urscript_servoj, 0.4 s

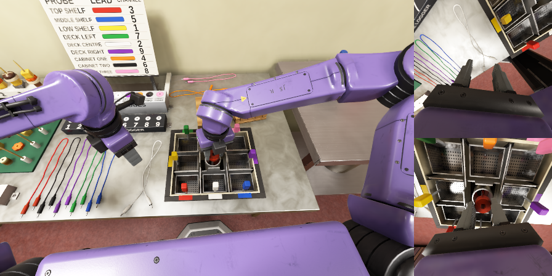R joints 119 29 65 122 84 82 49, 370 -54 134, 0 0 -100, 20 -98 0, 37. L joints 111 62 87 134 -33 -116 -121, 349 179 217, -1 0 -100, -78 -62 1, 46. Torso joints 699. Base. Head -6 57. Camera 120 -7 621, 54 -5 -84, -10 -100 0
servoj([2.0794, 0.5147, 1.1373, 2.1318, 1.4615, 1.4342, 0.8550]) # right
rq_move(156) # right
servoj([1.9423, 1.0831, 1.5145, 2.3369, -0.5800, -2.0164, -2.1078]) # left
rq_move(130) # left
set_torso([0.699])
set_base([0.000, 0.000, 0.0000])
set_head([-0.0998, 0.9999])

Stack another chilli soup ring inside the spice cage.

servoj([2.0656, 0.5108, 1.1283, 2.1314, 1.4494, 1.4205, 0.8645]) # right
rq_move(163) # right
set_base([0.000, 0.000, -0.0002])
set_head([-0.1005, 0.9987])
